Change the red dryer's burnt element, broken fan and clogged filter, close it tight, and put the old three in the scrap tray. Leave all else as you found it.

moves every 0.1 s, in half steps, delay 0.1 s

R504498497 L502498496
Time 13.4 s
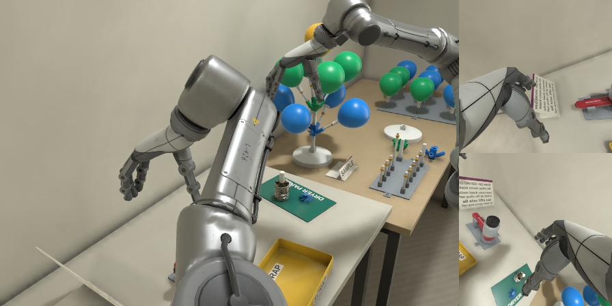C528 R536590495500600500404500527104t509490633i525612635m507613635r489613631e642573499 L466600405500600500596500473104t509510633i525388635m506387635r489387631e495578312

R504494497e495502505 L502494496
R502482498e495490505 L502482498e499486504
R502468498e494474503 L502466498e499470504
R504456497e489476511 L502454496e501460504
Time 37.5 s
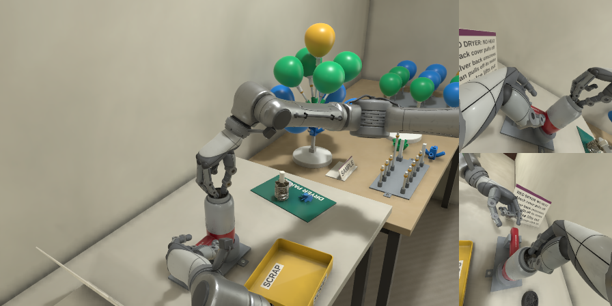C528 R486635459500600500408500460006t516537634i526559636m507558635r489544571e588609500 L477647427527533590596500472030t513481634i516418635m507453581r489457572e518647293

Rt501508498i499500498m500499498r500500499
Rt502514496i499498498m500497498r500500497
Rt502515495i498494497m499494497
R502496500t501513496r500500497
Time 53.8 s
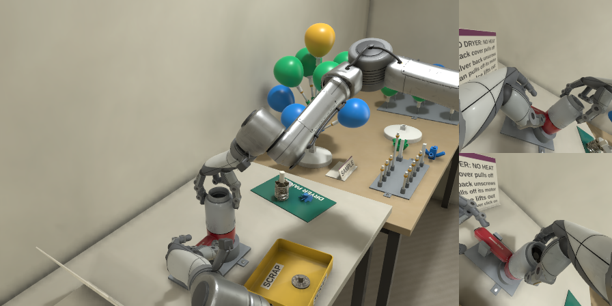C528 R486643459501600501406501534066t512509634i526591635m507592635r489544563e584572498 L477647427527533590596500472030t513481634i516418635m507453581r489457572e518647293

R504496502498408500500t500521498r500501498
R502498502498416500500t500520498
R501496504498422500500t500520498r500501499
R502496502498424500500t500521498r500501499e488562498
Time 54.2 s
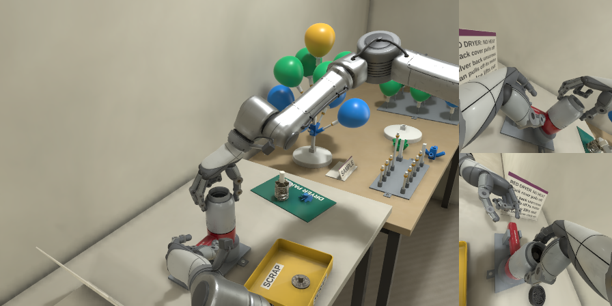C528 R486642459501600501406501466066t512509634i526591635m507591635r489545561e588568502 L477647427527533590596500472030t513481634i516418635m507453581r489457572e518647293

R500496502500416500500t500520498e473612488
R501496504500404498500t500521498
R504498502498396498500t500521498
R502498498498394498500t500520498
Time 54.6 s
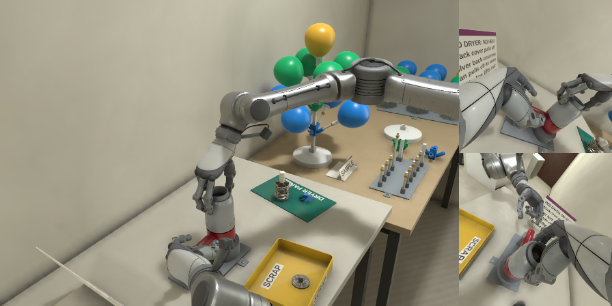C528 R486642460499600501452501412066t512509634i526592635m507592635r489546560e579587495 L477647427526534590596500472030t513481634i516418635m507453581r489457572e518647293

R504498497498422498500t500520498m500488498
R506498497500464498500t500520498
Rt500520498
Rt500521498
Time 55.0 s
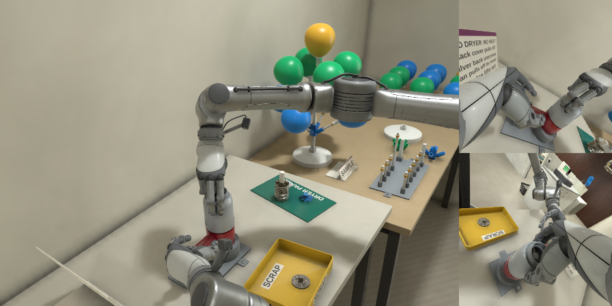C528 R485642459499600500496500400067t512509634i526591635m507592635r489546560e570588484 L476647427527533590596500472030t513481634i516418635m507453581r489457572e518647293

Rt500520498i498490500
Rt500517499i499491500m500490499
Rt500507500i500496500m500496500
Rt500499500i501500500m500501500
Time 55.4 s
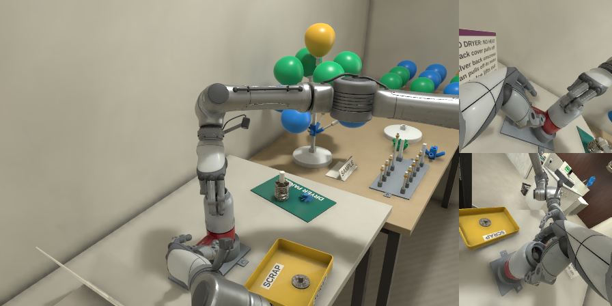C528 R486642459500600500496500400067t512509634i526592635m507592635r489546560e570588483 L477647427527533590596500472030t513481634i516418635m507453581r489457572e518647293

R506498501i500501500
R506498501500502500500t500499500
Ri500501500m500501500
R504498501500504500500t500498500i500502500m500502500
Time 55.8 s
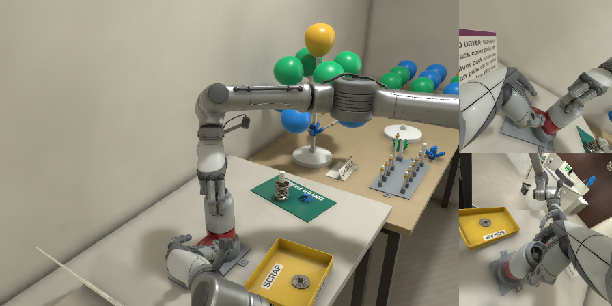C528 R486642460500600500495500400071t511507634i526593635m507594635r489546560e570588484 L477647427527534590596500472030t513481634i516418635m507453581r489457572e518647293

R502498500502538500500t499495500i500507500m500506500r500499502
R504498502502580500500i499507500m500506500r500499506e566496585
R508498503500600502500i499504500m500504500r500499507
R508496499498600502500t500499500i499500500r500499506e568456567
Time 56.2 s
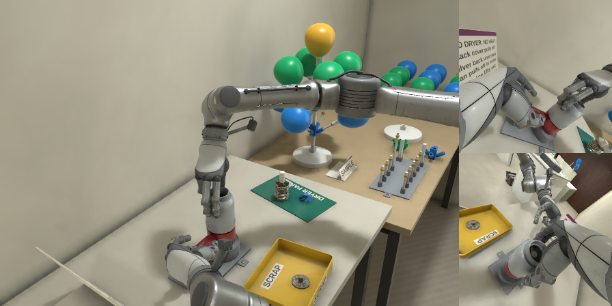C528 R485642460501600502458502409081t511502634i526600635m507600635r489545564e582586498 L476647427527533590596500472030t513481634i516418635m507453581r489457572e518647293

R505496495498592504500i500499500r500499505e543436540
R505496495498586504500r500499504
R505498495498582502500t500501500r500499503e522490517
R504500497498588502500e507536509
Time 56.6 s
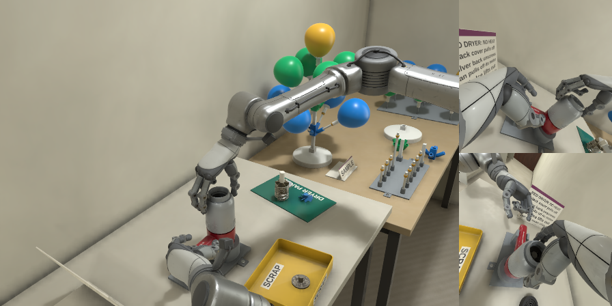C528 R486642460501600501414501449082t511502634i526600635m507600635r489544570e588576503 L477647427527533590596500472030t513481634i516418635m507453581r489457572e518647293

R504500499500598502500
R502496498502606502500
R501496496502608502500
R501498496502610502500
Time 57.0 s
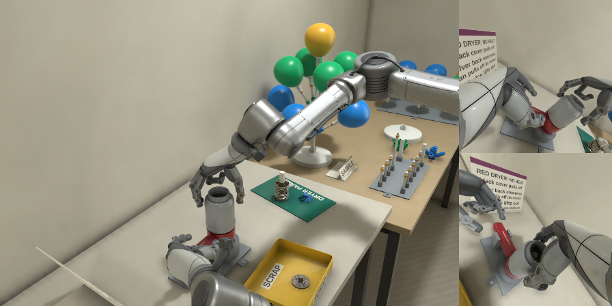C528 R486642460501600500402501518081t511502634i526600635m507600635r489543571e587581503 L477647427527534590596500472030t513481634i516418635m507453581r489457572e518647293

R500498498502610500500e433508429
R502498498502610500500e428492416 Le498498504
R502496498504610501500
R502496498504610499500e433492397
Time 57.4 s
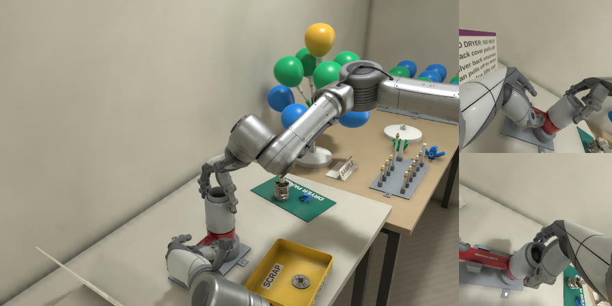C528 R486642459500600498446501584081t511502634i526600635m507600635r489543571e575582490 L477647427527534590596500472030t513481634i516418635m507453581r489457572e518647293

R502498498502608496500e436466385
R504496499502578498500e455462410
R504494497502534500500
hold
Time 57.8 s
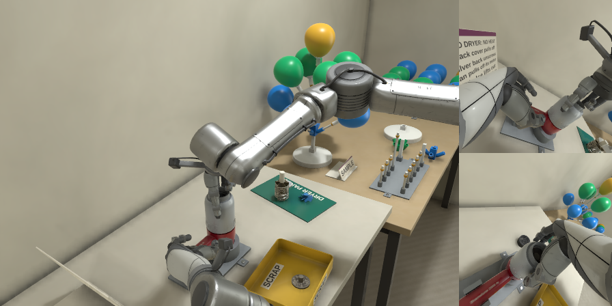C528 R486642459500600500517500598081t511502634i526600635m507600635r489543571e563577469 L476647427527533590596500472030t513481634i516418635m507453581r489457572e518647293

hold
hold
hold
Rt500502500i500497500m500498500e497494492
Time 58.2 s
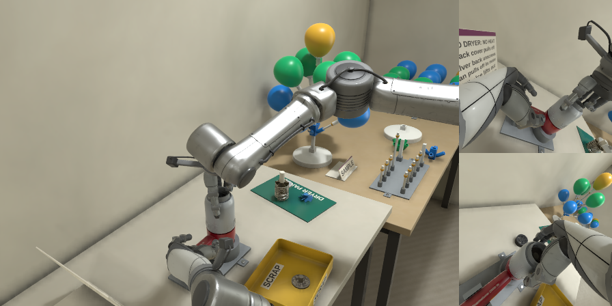C528 R486642459500600500518500598081t511502634i526600635m507600635r489543571e562577469 L477647427527534590596500472030t513481634i516418635m507453581r489457572e518647293

Rt501505500i500494500m500494500
R504496502500498500500t501509500i500491500m500491500e497488492
Rt502510500i500490500m500489500e499486492
Rt501505500i500495500m500498500
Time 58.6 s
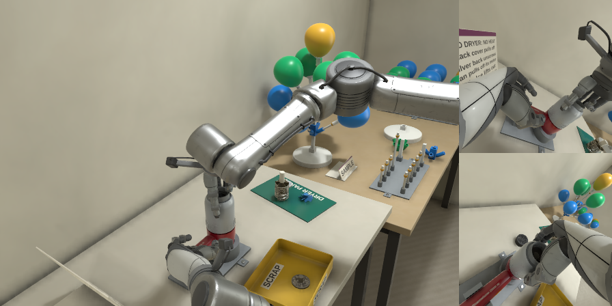C528 R486642459500600500517500599070t512508634i526593635m507594636r489543571e562574468 L477647427527534590596500472030t513481634i516418635m507453581r489457572e518647293

R504498499500492500500t500507500i499498500m500498499r500500499
R504498501500454500500t501515500i499494500m499494499r500500497
R504498501500414500500t501521499i499490500m499490499
R506496503500394500500t501520499m500490499r500500497
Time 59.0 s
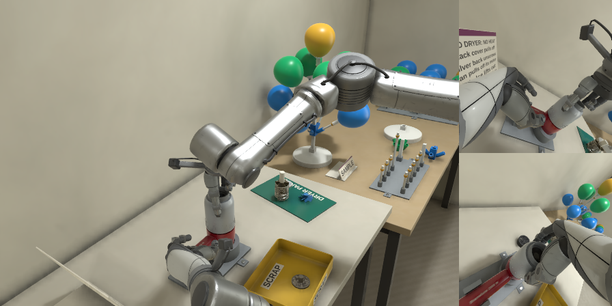C528 R486642459500600500503500600068t512509634i525593635m507594635r489543570e564572472 L476647427527533590596500472030t513481634i516418635m507453581r489457572e518647293

R506496503498390500500t501521498i499489500m500489499r500500497
R506498501498390502500t501522498m500489498r500500497
R506498501498390502500t501522498r500500497e564500579
R506498503498390500500t501521498r500501497
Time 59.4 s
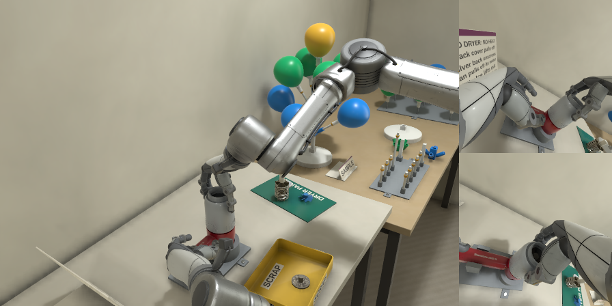C528 R486642459501600501431500572067t512509634i526592636m507593635r489544566e576570490 L477647427527533590596500472030t513481634i516418635m507453581r489457572e518647293

R504498502498392500500t501521498r500501497
R504498502498400502500t501521498r500501497e540494535
R503498504498410502500t500521498
R501498504498416500500t500521498r500501498
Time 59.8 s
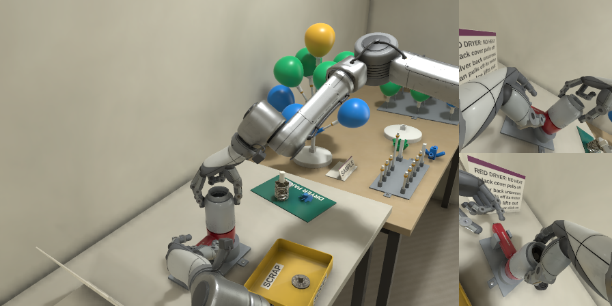C528 R486642459501600501400501502067t512509634i525592636m507593635r489545562e587568501 L477647427527534590596500472030t513481634i516418635m507453581r489457572e518647293

R501498504498422500500t500521498
R500498502500428500500t500521498r499502499e490562503
R500498502500422500500t500521498e482612500
R501498504498408498500t500521498
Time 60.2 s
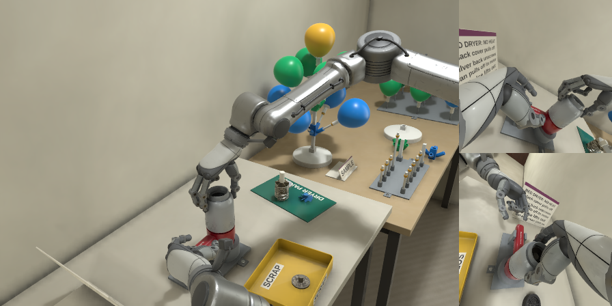C528 R486642459500600502420501440067t512509634i526592636m507593635r489546560e587578502 L477647427527533590596500472030t513481634i516418635m507453581r489457572e518647293

R503498504498398498500t500521498
R502498498498396498500t500521498
R504498499500408498500t500521498
R506500497500446498500t500521498
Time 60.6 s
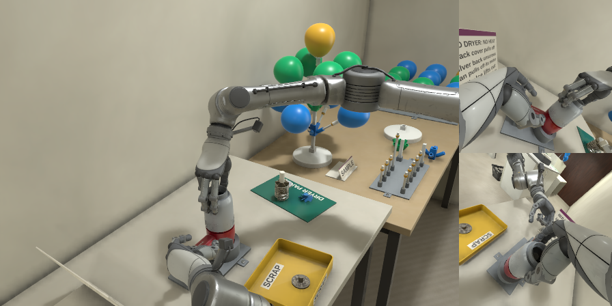C528 R485642460499600500472500404067t512509634i526592636m507593635r488547560e576587492 L477647427526534590596500472030t513481634i516418635m507453581r489457572e518647293

R506500497500482498500t500521498
R506498501t500521498
Rt499521498
Rt499521498
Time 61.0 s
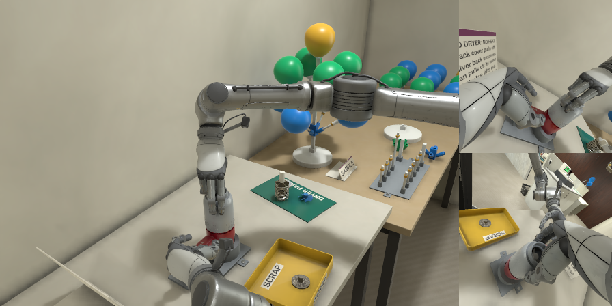C528 R486642460500600499496499400067t512509634i526592636m507593635r488547560e570587483 L477647427527534590596500472030t513481634i516418635m507453581r489457572e518647293

Rt499513499i500493499m500494499
Rt500502500i500499500m500499500
Rt500499500i500501500m500501500
hold
R504498501500502500500i500501500m500501500
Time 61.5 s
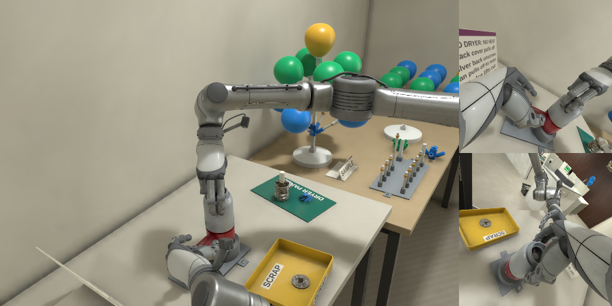C528 R486642460500600500496500400070t511507634i526593636m507595635r488547560e570587483 L477647427527533590596500472030t513481634i516418635m507453581r489457572e518647293

Rt500499500m500501500
R504498501502518502500t499496500i500504500m500504500
R504498501502560502500t499494500i499506500m500505500r500498504
R506498503500594500500t499496500i499506500m500504500r500499505e575484594
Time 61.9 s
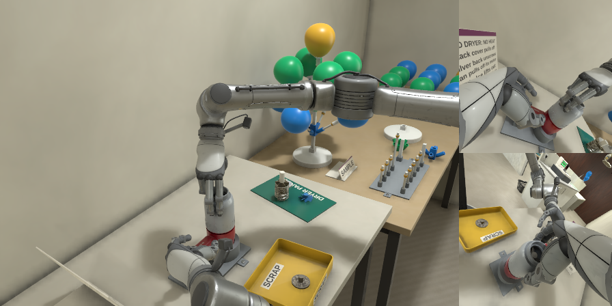C528 R485642460500600501484501401076t511505634i526597636m507597635r488547560e571587485 L476647427527533590596500472030t513481634i516418635m507453581r489457572e518647293

R508498501500606502500i500503500m500501500r501499506
R506496497499602504500i501500500r501499506e554416549
R505496493498588504500i500499500r500499505e530388514
R504496497498576504500i500499500r500498504e511398491
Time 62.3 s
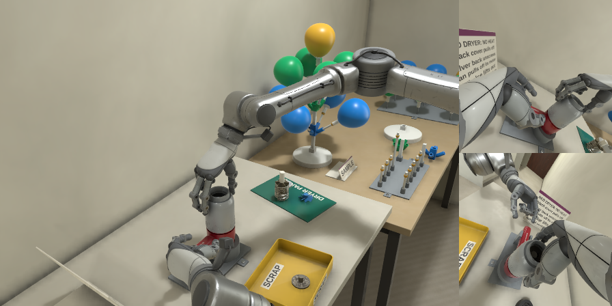C528 R486642460501600502421502438082t511502634i526600636m507600635r489545568e586577501 L477647427527534590596500472030t513481634i516418635m507453581r489457572e518647292

R506498499498572502500
R506500499498572502500
R506500501500576502500
R502498500500582502500
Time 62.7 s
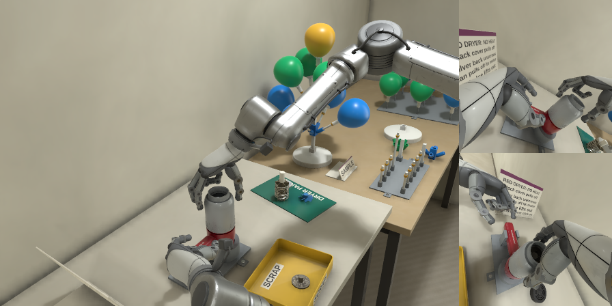C528 R486642459501600500401501488081t511502634i526600636m507600635r489543571e588562500 L477647427527533590596500472030t513481634i516418635m507453581r489457572e518647293

R500496498500594502500e464508467
R501498496500606502500
R501498496502610500500e438504432
R502498498502610498500e432502417
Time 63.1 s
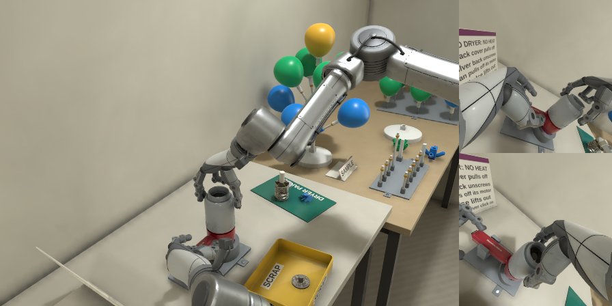C528 R486642459500600499418500557081t511502634i526600636m507600635r489543571e581564494 L477647427527533590596500472030t513481634i516418635m507453581r489457572e518647293

R502498498502610498500
R502498498502610498500
R504498499502610498500e440532402
R504498497500592498500
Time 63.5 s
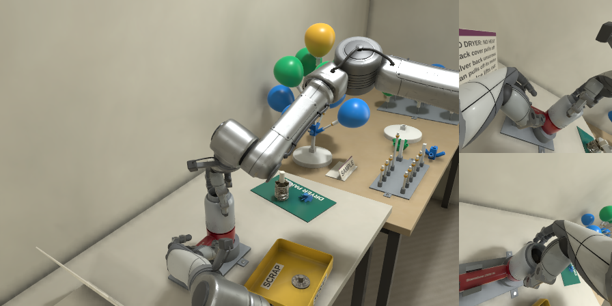C528 R485642459499600500485500599081t511502634i526600636m507600635r489543571e568566477 L477647427527534590596500472030t513481634i516418635m507453581r489457572e518647293

R506498497500550498500
hold
R506498501
R504498499500500500500
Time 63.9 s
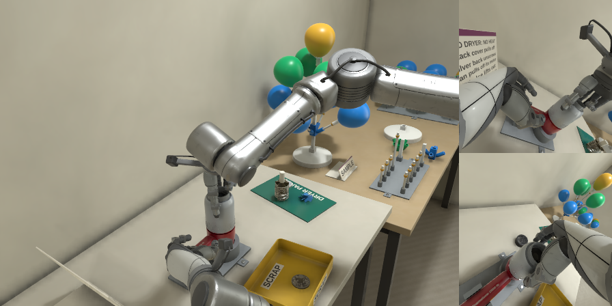C528 R486642459500600500518500598081t511502634i526600636m507600635r489543571e562570467 L477647427527534590596500472030t513481634i516418635m507453581r489457572e518647293

hold
hold
Rt500501500i500498500m500497500
R504498502t501505500i500494500m500494500
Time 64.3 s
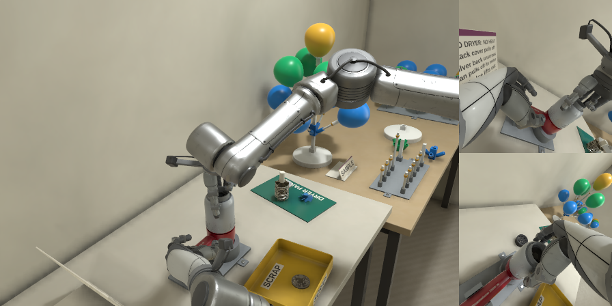C528 R486642459500600500518500598081t511502634i526600636m507599635r489543571e562570467 L477647427527533590596500472030t513481634i516418635m507453581r489457572e518647293

R504498502500498500500t501508500i500491500m500491500
Rt502510500i500490500m500489500
Rt502510500i500495500m500495500
R502498500500492500500t500503500i500499500m500499500
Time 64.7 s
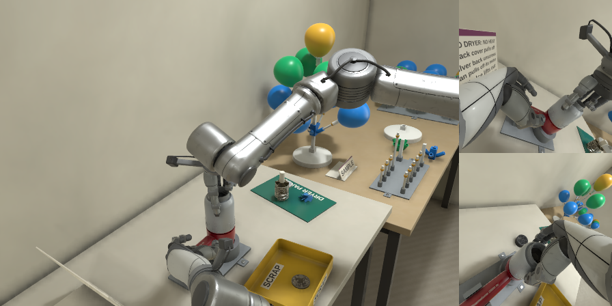C528 R486642459500600500517500599068t511507634i526592636m507592636r489543571e562570467 L477647427527534590596500472030t513481634i516418635m507453581r489457572e518647293

R502498500500454500500t500511500i499496500m500495499r500501498e518484533
R504498501500414500500t501519499i499491500m500491499r500500497
R506498501500394500500t501520498i499490499m500490498r500500497e554472586
R506498501498390502500t501521498i499489499m500488498r500500497
